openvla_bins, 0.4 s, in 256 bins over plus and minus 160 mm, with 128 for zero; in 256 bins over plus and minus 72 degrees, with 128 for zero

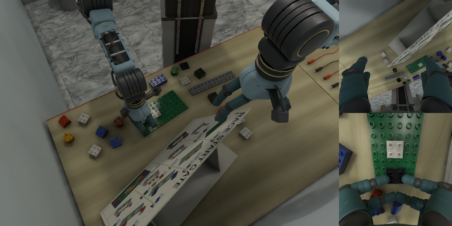R -100 29 854, 0 48 87, 62 69 -38, 20, tips 19 -18 109, 19 18 109, -19 5 107, -19 -5 107. L 169 -11 532, 0 48 88, -100 4 -2, 112, tips 19 66 131, 19 -66 131, -19 -66 131, -19 66 131. Base. Camera 792, 0 -48 -88

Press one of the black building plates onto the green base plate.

130 130 138 128 128 130 12 128 128 128 128 128 128 128 128 128 128 128 128 128 128 128 128 128 128 255 128 128 128 128 128 128 128 128 128 128 128 128 128 128 128
